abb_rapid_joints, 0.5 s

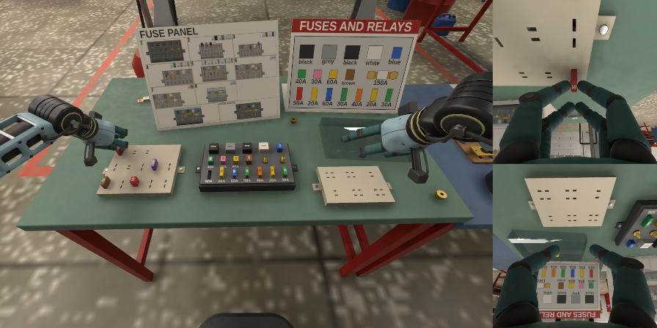R joints 65 80 -58 130 -111 77 138, 474 -295 170, 50 1 -87, -2 100 0, 41, tips 18 -29 131, 19 29 131, -19 66 131, -19 -66 131. L joints 60 65 -67 89 -116 58 117, 601 391 54, 50 1 -87, -2 100 1, 9, tips 19 11 131, 19 -14 131, -19 -7 131, -19 8 131. Torso joints 697. Base. Head 0 52. Camera 129 0 541, 62 0 -78, 0 -100 0
T_ROB_R: MoveAbsJ [64.6,80.4,-58.1,129.7,-111.1,77.3,138.2], vmax, fine, tool0;
T_ROB_R: g_MoveTo 41.2;
T_ROB_R: Set_thumb [18.1,-28.8,130.9];
T_ROB_R: Set_index [18.6,28.6,130.9];
T_ROB_R: Set_middle [-18.6,66.1,131.3];
T_ROB_R: Set_ring [-18.6,-66.3,131.3];
T_ROB_L: MoveAbsJ [59.9,64.9,-66.6,88.5,-115.7,58.1,116.9], vmax, fine, tool0;
T_ROB_L: g_MoveTo 8.6;
T_ROB_L: Set_thumb [18.6,11.0,131.3];
T_ROB_L: Set_index [18.6,-13.8,131.0];
T_ROB_L: Set_middle [-18.6,-7.5,130.9];
T_ROB_L: Set_ring [-18.6,8.1,130.7];
Set_torso [697.3];
Set_base [0.0,0.0,0.0];
Set_head [0.0,51.5];

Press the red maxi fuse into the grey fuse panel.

T_ROB_R: Set_thumb [18.2,-29.6,130.9];
T_ROB_R: Set_index [18.6,28.4,130.7];
T_ROB_R: Set_middle [-18.6,66.3,131.4];
T_ROB_R: Set_ring [-18.6,-66.0,131.4];
T_ROB_L: g_MoveTo 0.0;
T_ROB_L: Set_thumb [18.6,-0.1,126.3];
T_ROB_L: Set_index [18.6,1.7,124.2];
T_ROB_L: Set_middle [-18.6,8.8,122.9];
T_ROB_L: Set_ring [-18.6,-7.5,123.2];
Set_base [-0.1,-0.1,0.0];
